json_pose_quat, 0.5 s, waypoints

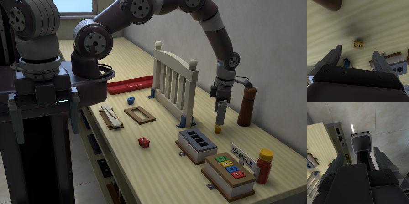R 349 23 264, 0 0 -100, 0 -100 0, 94. L 120 655 76, 0 0 -100, 83 -56 0, 93. Base. Camera 886 -9 568, -81 40 -42, 42 90 5
{"right": {"position": [0.349, 0.023, 0.264], "rotation": [0.001, 1.000, 0.000, -0.001], "gripper": 0.094}, "left": {"position": [0.120, 0.655, 0.076], "rotation": [0.000, -0.882, -0.472, 0.002], "gripper": 0.093}, "base": [0.000, 0.000, 0.000]}

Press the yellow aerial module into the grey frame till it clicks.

{"left": {"position": [0.121, 0.657, 0.045], "rotation": [-0.003, -0.874, -0.486, -0.001], "gripper": 0.054}}
